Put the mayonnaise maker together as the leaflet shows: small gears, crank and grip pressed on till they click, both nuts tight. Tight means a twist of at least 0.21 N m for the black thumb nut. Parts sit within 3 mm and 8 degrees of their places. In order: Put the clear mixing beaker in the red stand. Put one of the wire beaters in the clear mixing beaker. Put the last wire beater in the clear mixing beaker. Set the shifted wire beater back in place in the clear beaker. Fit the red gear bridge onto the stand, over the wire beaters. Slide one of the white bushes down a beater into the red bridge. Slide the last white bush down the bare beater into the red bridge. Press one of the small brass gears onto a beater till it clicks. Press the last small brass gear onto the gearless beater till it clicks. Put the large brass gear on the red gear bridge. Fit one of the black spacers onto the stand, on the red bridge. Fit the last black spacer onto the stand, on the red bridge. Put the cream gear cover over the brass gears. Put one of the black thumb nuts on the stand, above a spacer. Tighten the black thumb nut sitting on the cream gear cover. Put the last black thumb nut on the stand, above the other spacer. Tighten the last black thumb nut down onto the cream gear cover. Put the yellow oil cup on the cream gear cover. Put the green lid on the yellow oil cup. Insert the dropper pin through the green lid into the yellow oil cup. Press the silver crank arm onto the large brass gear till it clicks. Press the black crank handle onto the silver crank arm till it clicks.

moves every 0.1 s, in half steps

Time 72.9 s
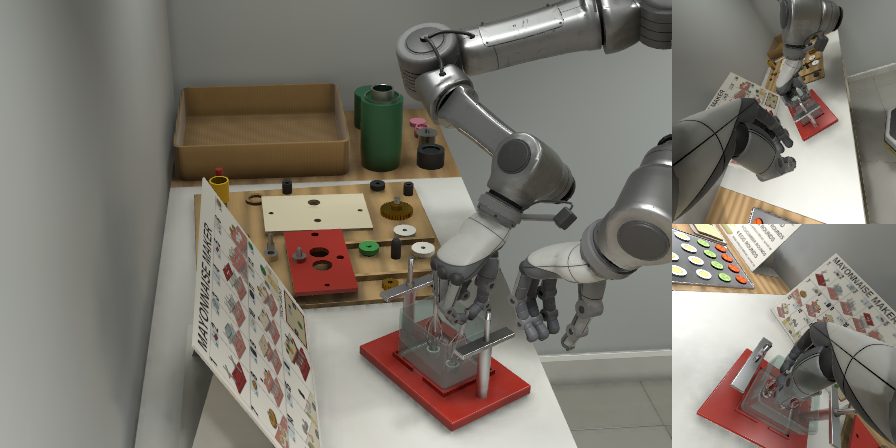C528 R544697543500600500418500443000t518540622i519559623m507547572r490544565e538638643 L563665491500600500560500420014t516465634i525434635m506434635r489434631e659638460

hold
Rt500507497m500500497r500501497
hold
Rt500507497m500501498r499501498
hold
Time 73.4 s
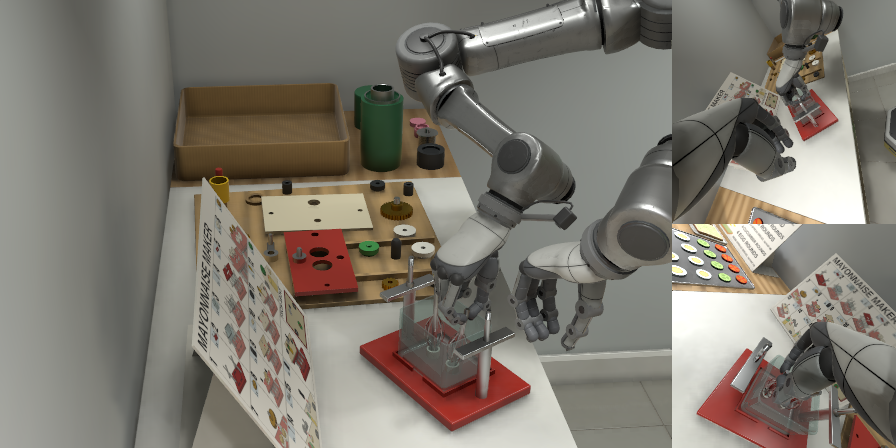C528 R544697543500600500418500443000t518540622i519559623m507548568r489546560e538638643 L563665491500600500560500420014t516465634i525434635m506434635r489434631e659638460

hold
R497498505
R493496510
R491496513e498488508
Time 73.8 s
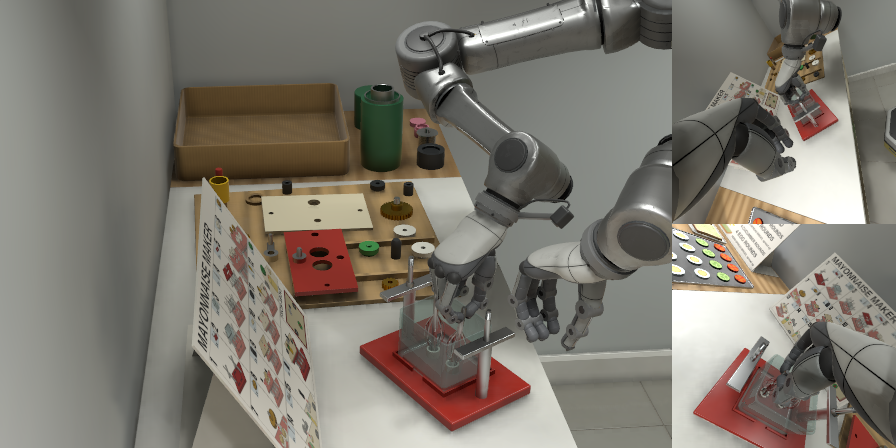C528 R543697544500600500418500443000t518540622i519559623m507548568r489546560e538638644 L563665491500600500560500420014t516465634i525434635m506434635r489434631e659638460

R491496513
R491496513
R493498510
R496498507
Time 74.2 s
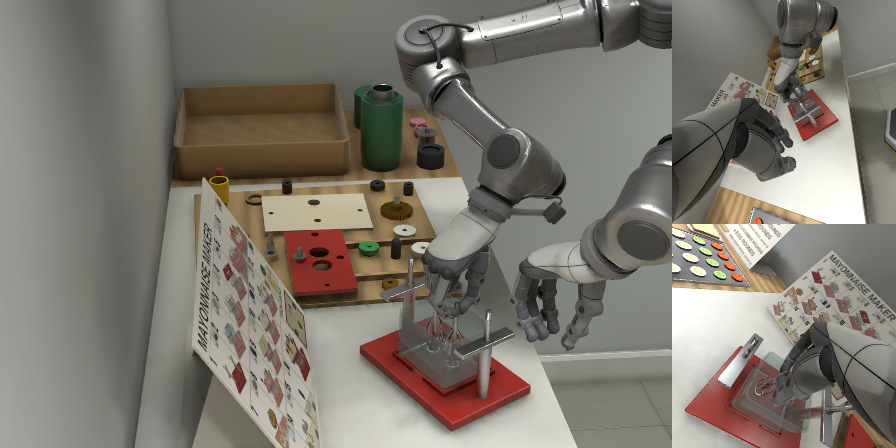C528 R540697546500600500418500443000t518540622i519559623m507548568r489546560e537636647 L563665491500600500560500420014t516465634i525434635m506434635r489434631e660638460

hold
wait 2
Rt500504499i501497499
Rt500500499i500499500
Rt500499500i500501500
